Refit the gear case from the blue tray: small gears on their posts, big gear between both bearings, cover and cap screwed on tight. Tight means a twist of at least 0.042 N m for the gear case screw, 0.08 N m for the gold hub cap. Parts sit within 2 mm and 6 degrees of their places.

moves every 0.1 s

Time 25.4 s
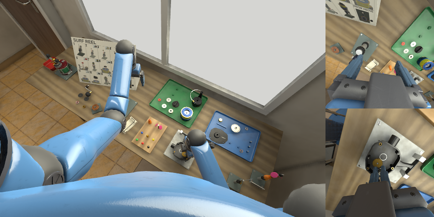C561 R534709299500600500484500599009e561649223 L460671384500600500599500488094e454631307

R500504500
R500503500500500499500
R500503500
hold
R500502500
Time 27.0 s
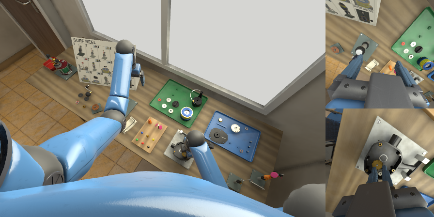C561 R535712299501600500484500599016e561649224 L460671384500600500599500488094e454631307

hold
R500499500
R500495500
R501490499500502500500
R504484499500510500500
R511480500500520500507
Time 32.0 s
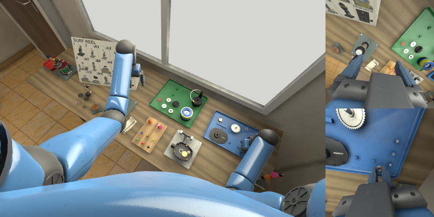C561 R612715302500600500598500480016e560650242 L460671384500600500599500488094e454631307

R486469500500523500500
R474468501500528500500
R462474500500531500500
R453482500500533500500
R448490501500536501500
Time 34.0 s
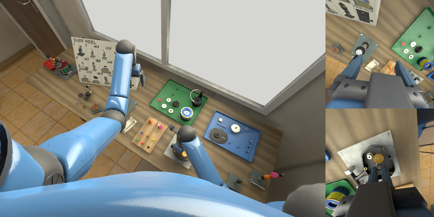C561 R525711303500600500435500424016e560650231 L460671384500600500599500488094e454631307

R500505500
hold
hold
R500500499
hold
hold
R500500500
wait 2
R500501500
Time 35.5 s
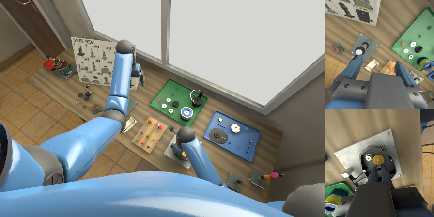C561 R525713303500600500434500425016e560650231 L460671384500600500599500488094e454631307

R501502498501495500500
R502501499500492500500
R501501500499499499500
R501501501500507499500
R500501502500511500500
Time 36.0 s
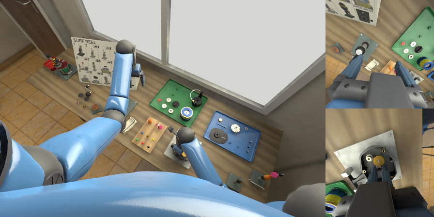C561 R525714303501600500435500424016e560650231 L460671384500600500599500488094e454631307

R499501501500510500500
R499501501500502500500
R499501500500494501500
R500501500500494501500
hold
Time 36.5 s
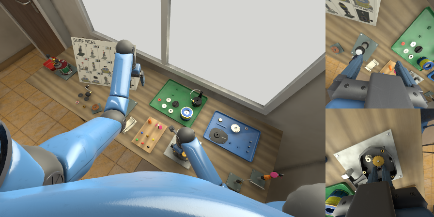C561 R525714303500600500434500425016e560650231 L460671384500600500599500488094e454631307

hold
hold
R500503500
R500505500
R500506500
R500507500
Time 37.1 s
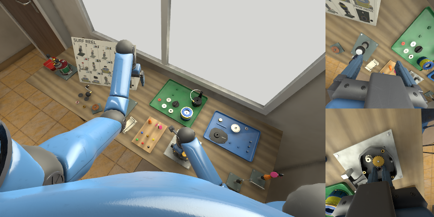C561 R525714303500600500434500425016e560650232 L460671384500600500599500488094e454631307

hold
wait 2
R500504500
R500501500500500500510
R500500500500500500506
hold
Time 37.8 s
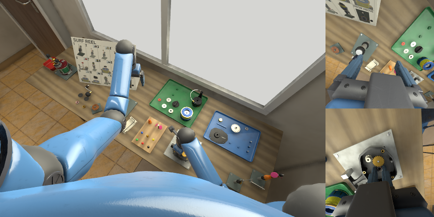C561 R525714303500600500434500425016e560650231 L460671384500600500599500488094e454631307

hold
hold
hold
R500499500
R500495500
R500490500500499500500
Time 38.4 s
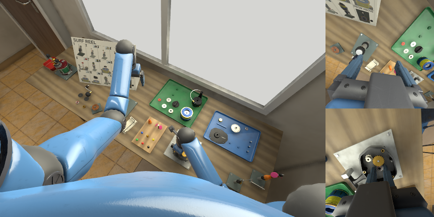C561 R525713303500600500434500425022e560650231 L460671384500600500599500488094e454631307

R502483500500498500500
R505478502500497500504
R518478507500495500500
R533481513500494500500
R543487517500494500500
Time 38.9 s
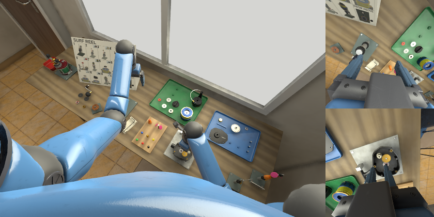C561 R533703306500600500440500420026e559650231 L460671384500600500599500488094e454631307

R547493518500494499492
R549496519500493499500
R549498519500492499500
R549500519500492499500
R549500520500492499500
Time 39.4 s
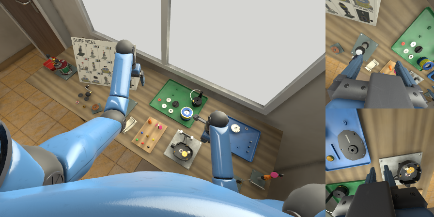C561 R557701315500600500450500414026e556650237 L460671384500600500599500488094e454631307

R549500520501492500500
R549500520501492500500
R549500519500493499500
R549501519500493499500
R549502519500494499500
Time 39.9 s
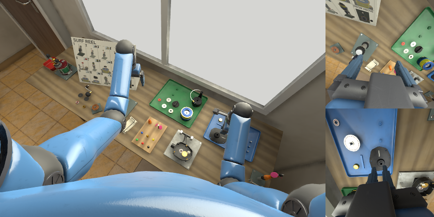C561 R586701327499600500464500407018e561649252 L460671384500600500599500488094e454631307

R548503519500494499500
R544506518500495499500
R539510515500496499500
R528513511
R516515507
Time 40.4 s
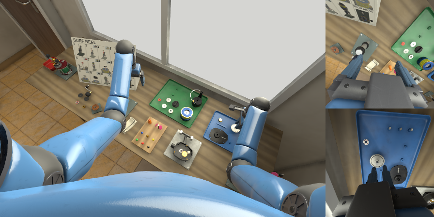C561 R608706336500600500472499404018e571645265 L460671384500600500599500488094e454631307

R507513503
R501508500
R499503500
hold
R500500500
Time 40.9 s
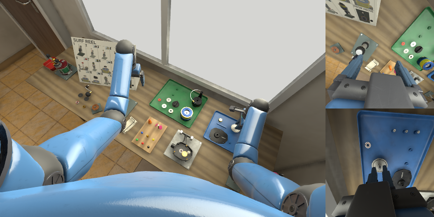C561 R610710337500600500472500404018e572644267 L460671384500600500599500488094e454631307

hold
hold
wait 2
R500504500
R500508500
R500509500
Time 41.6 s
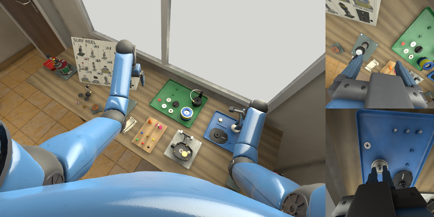C561 R610712337500600500472500404018e572644267 L460671384500600500599500488094e454631307

R500508500
R500506500
R500504500
R500503500
hold
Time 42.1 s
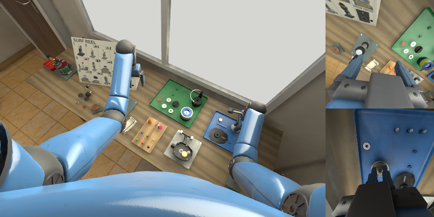C561 R610715337500600500472500404018e572644268 L460671384500600500599500488094e454631307

hold
R500500499500499500482
hold
hold
hold
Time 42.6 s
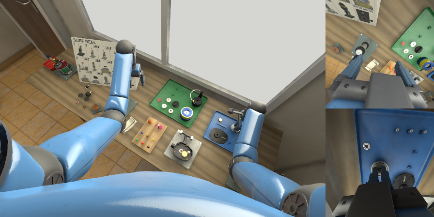C561 R610715337500600500473500404007e572644267 L460671384500600500599500488094e454631307

hold
hold
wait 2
R500495500
R499490500
R498482500500499500500
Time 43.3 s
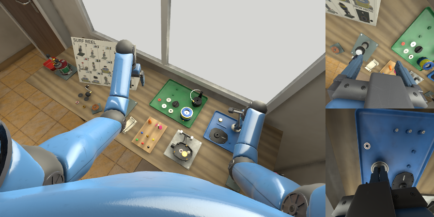C561 R610713337500600500473500404007e572644267 L460671384500600500599500488094e454631307

R496475498500497501500
R486470494500495501500
R474469489500494500500
R463475484500494500500
R454483481500493500500
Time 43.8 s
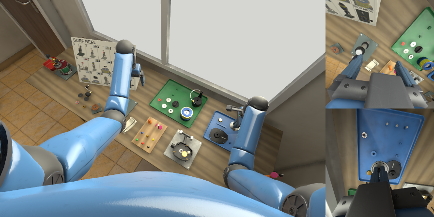C561 R599698332500600501481501402007e566647260 L460671384500600500599500488094e454631307

R449491479500493500500
R448496479499493501500
R449499479499492501500
R448500478500492501500
R448501478500492501500
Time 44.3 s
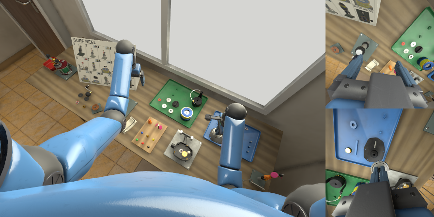C561 R571696321500600500496500400007e557650243 L460671384500600500599500488094e454631307

R448501479500492500500
R448501479500493500500
R448501479500494501500
R448503479500494501500
R449506479500494501500
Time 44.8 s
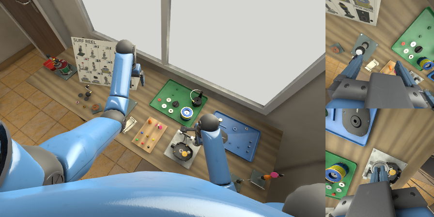C561 R546696310501600501508501400007e558650231 L460671384500600500599500488094e454631307

R455510481499495501500
R463514484499496501500
R476518491
R489521496
R496517499
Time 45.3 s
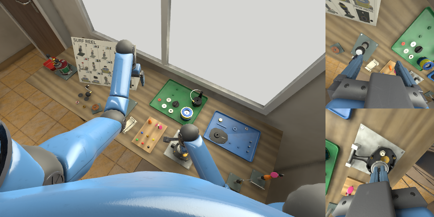C561 R527704302500600500515500401007e560650230 L460671384500600500599500488094e454631307

R499510500
R500504500
hold
hold
R500502500
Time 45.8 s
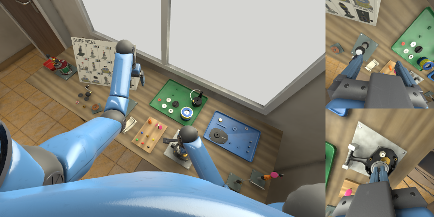C561 R526707302500600500515500401007e560650230 L460671384500600500599500488094e454631307

R500504500
R500504500
R500503500
hold
R500501499
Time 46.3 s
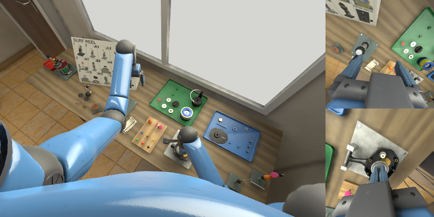C561 R526709302500600500515500401007e560650230 L460671384500600500599500488094e454631307

hold
R500501500500499500500
R500501500
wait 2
R500502500
R500505500
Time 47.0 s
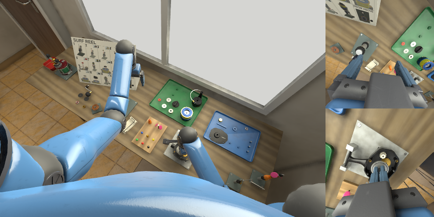C561 R526710302500600500516500401007e560650229 L460671384500600500599500488094e454631307

R500507500
R500510500
R500513500
R500514500
hold
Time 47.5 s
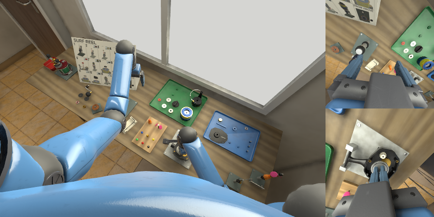C561 R526711303500600500516500401007e560650231 L460671385500600500599500488094e454631308

hold
hold
R500511500
R500507500
R500503500
R500500500500500500510
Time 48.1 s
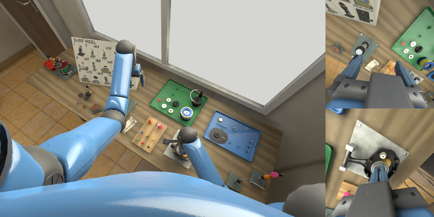C561 R526710302500600500516500401007e560650230 L460671384500600500599500488094e454631307

R500500500500500500508
hold
hold
hold
hold
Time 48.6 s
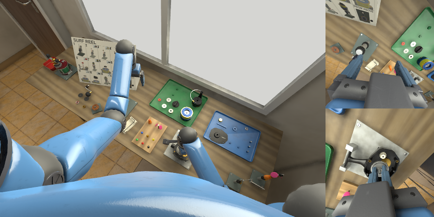C561 R526710302500600500516500401015e560650230 L460671384500600500599500488094e454631307

R500499500
R500495500
R501491500
R504485501500497500500
R510480503500493500511
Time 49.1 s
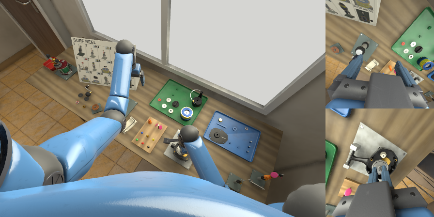C561 R528705302500600500519500402015e560650229 L460671384500600500599500488094e454631307

R524483508500491500500
R538489513500490500500
R547494516500488500500
R551496517500487499500
R553498518500486499500
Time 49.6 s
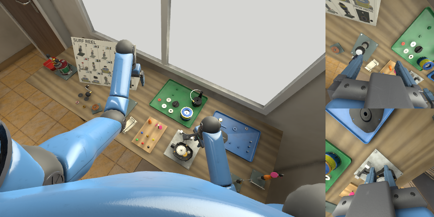C561 R550700310499600500540500408026e557650230 L460671384500600500599500488094e454631307

R553500518500485499500
R553501518500485499500
R553501518500485499500
R553500518500485499500
R553500518500484499500
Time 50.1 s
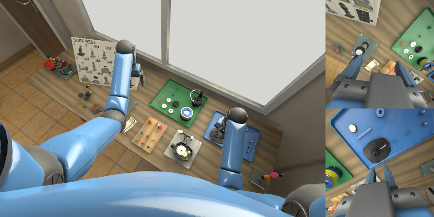C561 R579700320499600500565500424026e557650242 L460671384500600500599500488094e454631307

R553501518501484499500
R553501519501485499500
R553500519500486499500
R553501518500487499500
R553504518500488499500
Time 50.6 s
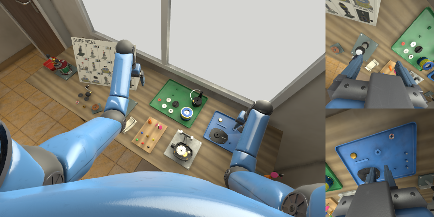C561 R608701331499600500583501444026e568647259 L460671384500600500599500488094e454631307

R551508517500489499500
R545512516500490499500
R536517513500492500500
R523520508
R512520504501499499500
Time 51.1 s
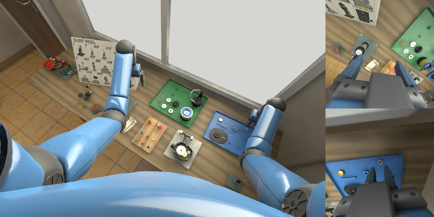C561 R628710337499600500590501456026e581639273 L460671384500600500599500488094e453631307

R504515502
R501509500
hold
hold
hold
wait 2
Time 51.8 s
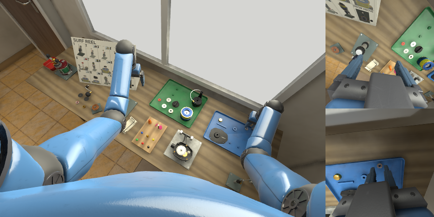C561 R628713338500600500590500456026e582639274 L460671384500600500599500488094e454631307

R499500500
hold
R500500500
hold
hold
R500505500
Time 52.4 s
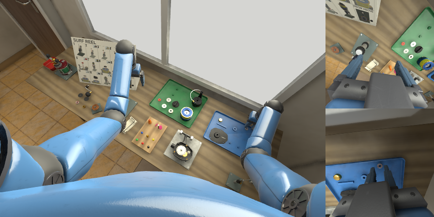C561 R628714338500600500590500456026e582639274 L460671384500600500599500488094e454631307

R500510500
R500512499499500500500
R500511500
R500509500
R500506500
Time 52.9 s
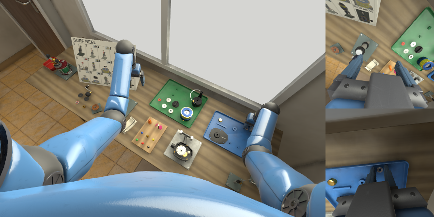C561 R628720338500600500590500456026e584637276 L460671384500600500599500488094e454631307

R500504500
hold
hold
R500500499500500500474
hold
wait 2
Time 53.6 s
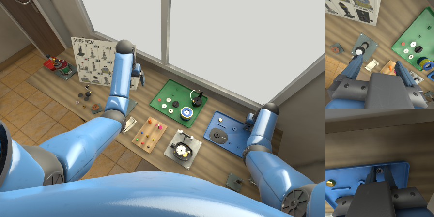C561 R629721338500600500590500456025e584637276 L460671384500600500599500488094e454631307

hold
hold
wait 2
R500495500
R499490500
R498482500500499500500
